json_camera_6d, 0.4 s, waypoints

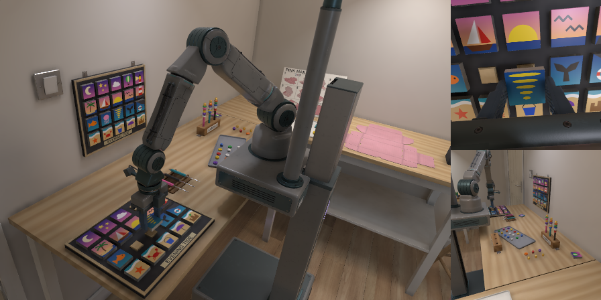R -232 218 941, -10 87 48, 48 -38 79, 49. Base. Camera 1536, 9 -87 -48
{"arm": {"position": [-0.232, 0.218, 0.941], "rotation": [-0.872, -0.308, 0.381, 0.480, -0.384, 0.789], "gripper": 0.049}, "base": [0.000, 0.000, 0.000]}

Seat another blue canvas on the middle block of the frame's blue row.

{"arm": {"position": [-0.237, 0.249, 0.960], "rotation": [-0.872, -0.307, 0.380, 0.479, -0.385, 0.789], "gripper": 0.043}, "base": [0.000, 0.000, 0.000]}
